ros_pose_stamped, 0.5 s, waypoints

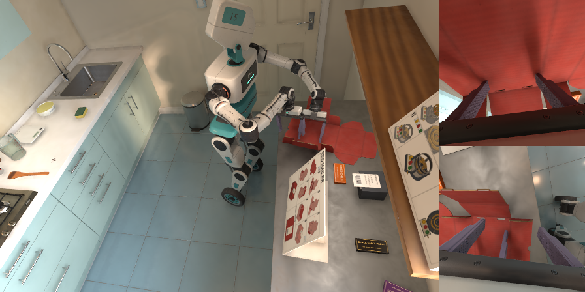R 429 -110 117, 14 -3 -99, -99 7 -14, 122. L 518 -47 19, 3 -56 -83, 100 6 0, 108. Base. Camera 764 -1188 1279, -43 53 -73, 87 47 -17
right_pose: {position: {x: 0.4294, y: -0.1104, z: 0.1168}, orientation: {x: -0.681, y: 0.729, z: -0.058, w: 0.041}}
right_gripper: {position: 0.1220}
left_pose: {position: {x: 0.5178, y: -0.0473, z: 0.0193}, orientation: {x: 0.656, y: 0.695, z: -0.201, w: 0.214}}
left_gripper: {position: 0.1080}
base: {forward: 0.0000, left: 0.0000, turn_left: 0.000}

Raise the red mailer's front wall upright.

right_pose: {position: {x: 0.4287, y: -0.1107, z: 0.0467}, orientation: {x: -0.727, y: 0.683, z: -0.059, w: 0.039}}
left_pose: {position: {x: 0.5173, y: -0.0467, z: 0.0024}, orientation: {x: 0.655, y: 0.700, z: -0.196, w: 0.208}}
base: {forward: 0.0000, left: -0.0001, turn_left: 0.000}
